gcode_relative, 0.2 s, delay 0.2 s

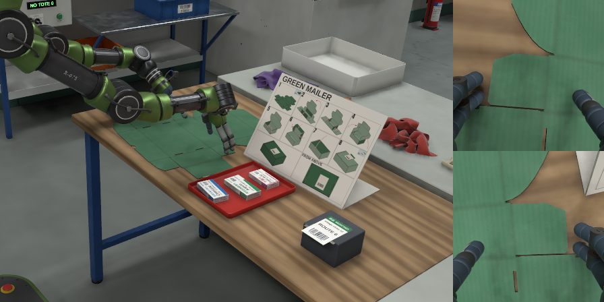R 794 -215 819, 32 8 -94, -11 -99 -12, 100, tips 0 -59 145, 12 58 147, -12 58 147. L 824 72 810, 46 -15 -87, -9 -99 12, 99, tips 0 59 146, 12 -58 147, -12 -58 147. Base. Camera -458 -1594 1748, 61 65 -46, 75 -65 7

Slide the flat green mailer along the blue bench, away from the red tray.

T1 G91 G1 X0.0 Y0.3 Z0.2 A0.0 B0.0 C0.0 S99.9
T2 G91 G1 X-0.5 Y0.1 Z0.4 A0.0 B0.0 C0.0 S100.0
